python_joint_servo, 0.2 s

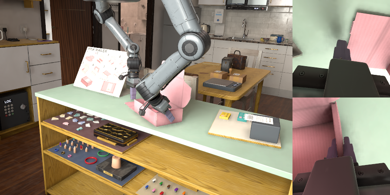R joints 28 23 -125 83 54 -62 73, 268 -106 31, 64 -2 -77, 2 -100 4, 14. L joints 28 51 -88 92 -37 -34 112, 258 281 25, 0 -3 -100, 0 -100 3, 0. Torso joints 645. Base. Camera -425 -1088 509, 47 83 -30, 88 -48 4
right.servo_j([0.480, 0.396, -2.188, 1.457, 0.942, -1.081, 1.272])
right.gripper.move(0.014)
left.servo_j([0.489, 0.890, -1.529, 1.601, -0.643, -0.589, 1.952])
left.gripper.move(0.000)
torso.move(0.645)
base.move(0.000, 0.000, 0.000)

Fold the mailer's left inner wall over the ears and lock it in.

right.servo_j([0.468, 0.378, -2.189, 1.412, 0.937, -1.086, 1.274])
right.gripper.move(0.000)
left.servo_j([0.487, 0.874, -1.525, 1.593, -0.658, -0.621, 1.979])
torso.move(0.644)
